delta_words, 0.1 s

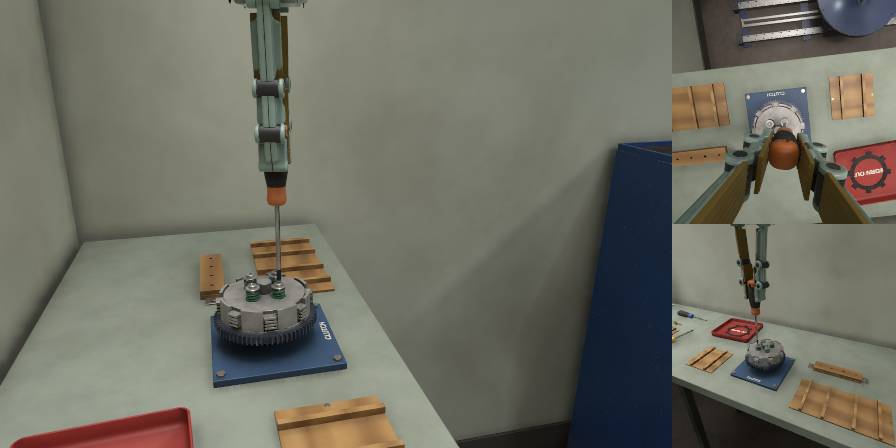R -74 118 636, 0 100 0, -2 0 -100, 31. Base. Camera 395, 0 32 95, 100 0 0

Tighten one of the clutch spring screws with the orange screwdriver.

R left 1 away 1 ccw 21 close 9 B500500500
